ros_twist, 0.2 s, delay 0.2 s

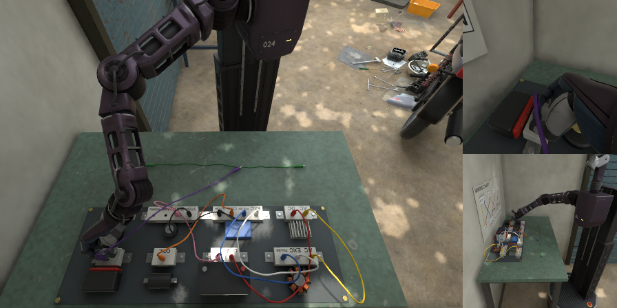R 501 -606 46, 58 -20 -79, -30 -95 1, 3, tips 14 26 91, 15 45 93, 6 38 53, -8 37 46, -18 35 42. Base. Camera 688 -334 636, -54 17 -83, 31 95 0

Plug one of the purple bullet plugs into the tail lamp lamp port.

twist: {linear: {x: -0.002, y: 0.001, z: -0.008}, angular: {x: 0.00, y: 0.00, z: 0.00}}
gripper: {position: 0.000}
thumb: {thumb_x: 0.005, thumb_y: 0.023, thumb_z: -0.018}
index: {index_x: 0.004, index_y: -0.020, index_z: -0.021}
middle: {middle_x: 0.000, middle_y: 0.000, middle_z: 0.000}
ring: {ring_x: 0.000, ring_y: -0.001, ring_z: 0.007}
little: {little_x: 0.000, little_y: 0.000, little_z: 0.000}
cmd_vel: {linear: {x: 0.000, y: 0.000}, angular: {z: 0.00}}
